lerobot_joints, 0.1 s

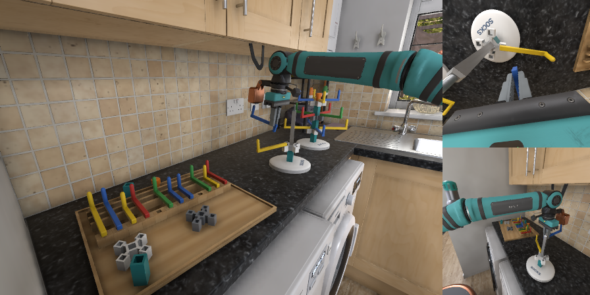R joints -10 12 72 1 90 -6, 781 127 188, 10 4 -99, -27 96 1, 11. Base. Camera 132 698 363, 85 -43 -31, -46 -89 -2
{"j1.pos": -9.7, "j2.pos": 11.7, "j3.pos": 72.0, "j4.pos": 1.1, "j5.pos": 90.1, "j6.pos": -5.9, "grip.pos": 10, "forward.pos": 0.0, "left.pos": 0.0, "turn_left.pos": 0.0}

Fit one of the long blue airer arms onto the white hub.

{"j1.pos": -5.5, "j2.pos": 13.2, "j3.pos": 70.3, "j4.pos": 0.2, "j5.pos": 91.5, "j6.pos": -0.5, "grip.pos": 0, "forward.pos": 0.0, "left.pos": 0.1, "turn_left.pos": 0.0}
